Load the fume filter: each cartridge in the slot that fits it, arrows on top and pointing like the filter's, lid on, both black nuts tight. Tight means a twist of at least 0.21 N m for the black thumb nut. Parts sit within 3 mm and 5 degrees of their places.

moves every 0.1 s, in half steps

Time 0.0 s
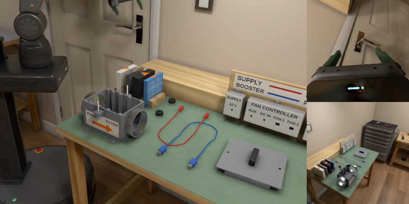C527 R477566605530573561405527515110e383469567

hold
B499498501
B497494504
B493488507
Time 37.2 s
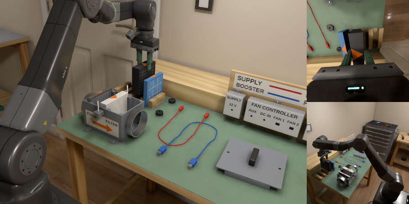C527 R497608535500600500417500556036e452531456

R498402494500502500500
R499406491500508500500
R496418483501522502500
R494436473501536502500
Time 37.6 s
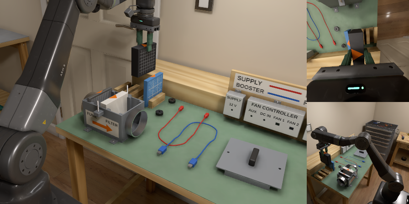C527 R497589533500600500422500562036e451527452

R493458459498552501500
R488476448498566501500
R485488440499576503500
R485492436499582503500
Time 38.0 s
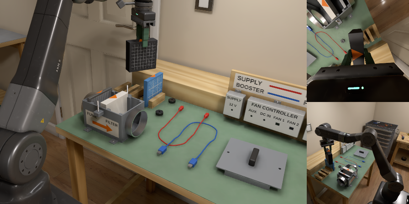C527 R494583523498600500460499592036e448518443

R486496435498584504500
R485496436498584504500
R486496438499586503500
R485496436501586502500
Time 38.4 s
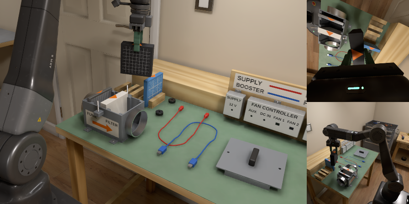C527 R491583509496600502524499597036e445510430

R486498435499586503500
R485496436499586503500
R486496438501586502500
R486496438501584502500
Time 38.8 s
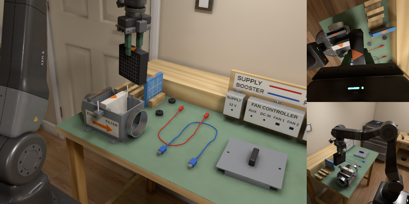C527 R488583495497600505578499562036e440504417

R487498437501584502500
R487498437501586502500
R487496437503586501500
R486496438503584501500
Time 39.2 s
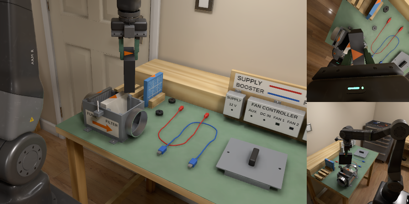C527 R485583482500600508600500502036e435499403

R486502442503576501500
R489508450502566499500
R492516462500552500500
R494522473501536502500
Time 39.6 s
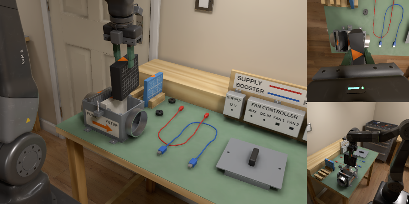C527 R482585471504600508588500453036e431498394

R497524485500520500500
R499522491500508500500
R499518498
R499510498
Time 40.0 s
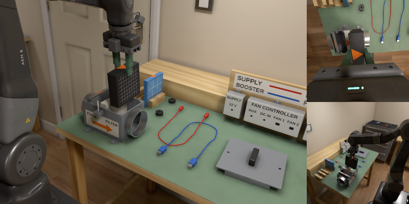C527 R482591469505600508583500445036e431498394

R500504500
hold
hold
R499496498
hold
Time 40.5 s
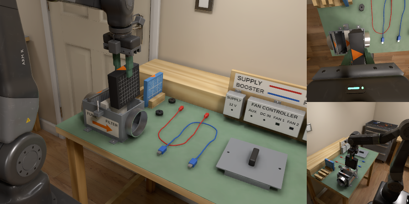C527 R482591469505600508583500445036e431498394

R499500498
R499502498
R499506498
R498510497
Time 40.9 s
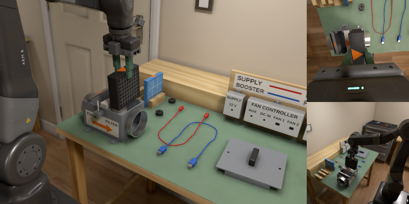C527 R482593469505600508583500445036e431498394

R498512497
R497512495
R497512495
R498514497
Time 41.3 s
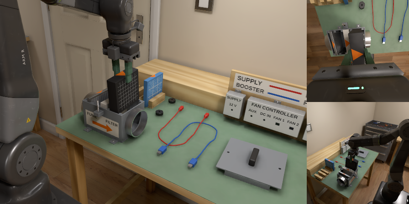C527 R482596468505600508583500445036e431498395

R501520502497500502500
R502526503493500504500
R503532505492500505500
R503540505492500505500
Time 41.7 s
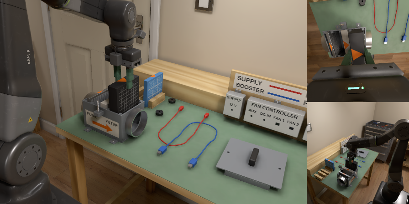C527 R482603470502600503583500445036e434499401

R503548505493500504500
R501554502
R500556500
R499552498
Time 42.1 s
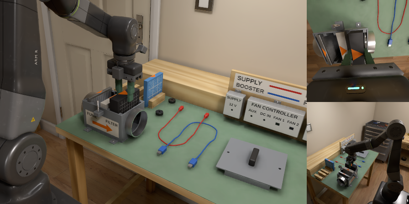C527 R483616470500600501583500445036e438501409

R499540498
R499526498
R499516498
R499506498
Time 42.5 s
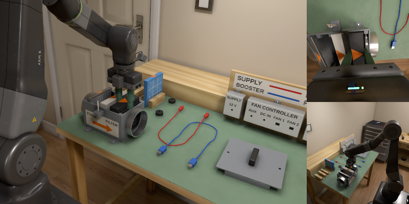C527 R483621470500600501583500445036e440503414

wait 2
R501502497500500500510
R501502497500500500504
hold
R499500498
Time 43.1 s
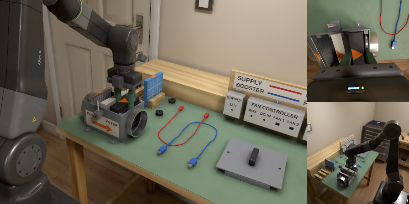C527 R483622470500600501583500445039e440503414

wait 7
R500500500
hold
hold
hold
